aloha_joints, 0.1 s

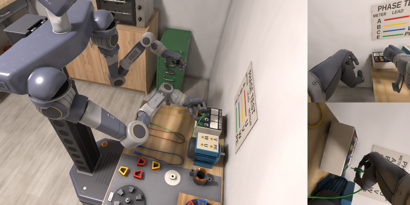R joints -12 57 -80 62 -17 -77 23, 611 72 941, 65 -63 -42, 71 70 6, 1, tips 18 35 106, 19 57 108, 6 45 62, -10 43 55, -22 42 51. L joints 75 13 -42 129 39 -85 15, 437 278 1030, 36 -40 -84, -91 -34 -23, 9, tips 18 -30 107, 18 -65 108, 7 -43 74, -10 -40 66, -22 -39 60. Torso joints 611. Base. Camera 498 -593 1743, -14 66 -74, 97 23 1
[1.302, 0.226, -0.735, 2.255, 0.685, -1.486, 0.257, 0.09, 0.018, -0.030, 0.107, 0.018, -0.065, 0.108, 0.007, -0.043, 0.074, -0.010, -0.040, 0.066, -0.022, -0.039, 0.060, -0.216, 0.994, -1.402, 1.078, -0.304, -1.337, 0.396, 0.01, 0.018, 0.035, 0.106, 0.019, 0.057, 0.108, 0.006, 0.045, 0.062, -0.010, 0.043, 0.055, -0.022, 0.042, 0.051, 0.611, 0.000, 0.000, 0.000]

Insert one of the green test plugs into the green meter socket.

[1.301, 0.228, -0.735, 2.255, 0.686, -1.486, 0.259, 0.10, 0.017, -0.030, 0.107, 0.018, -0.065, 0.108, 0.007, -0.043, 0.074, -0.010, -0.040, 0.065, -0.021, -0.039, 0.060, -0.217, 0.985, -1.433, 1.056, -0.313, -1.325, 0.443, 0.00, 0.019, 0.045, 0.101, 0.021, 0.047, 0.102, 0.006, 0.045, 0.062, -0.010, 0.043, 0.055, -0.022, 0.042, 0.051, 0.611, 0.000, 0.000, 0.000]
